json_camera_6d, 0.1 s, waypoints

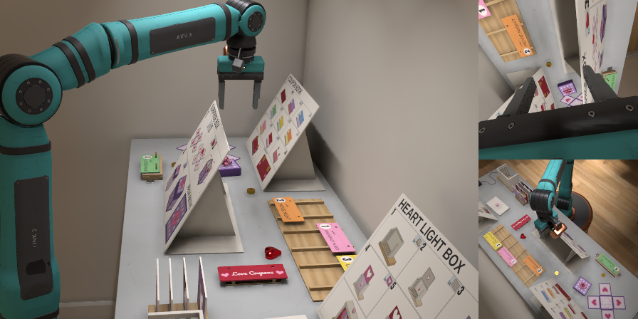R -2 -142 1521, -6 87 48, -99 2 -14, 75. Base. Camera 727, 3 -93 -36
{"arm": {"position": [-0.002, -0.142, 1.521], "rotation": [0.132, 0.487, -0.864, -0.990, 0.016, -0.142], "gripper": 0.075}, "base": [0.000, 0.000, 0.000]}

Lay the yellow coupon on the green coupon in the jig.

{"arm": {"position": [0.047, -0.104, 1.477], "rotation": [0.136, 0.511, -0.849, -0.989, 0.021, -0.145], "gripper": 0.075}, "base": [0.000, 0.000, 0.000]}
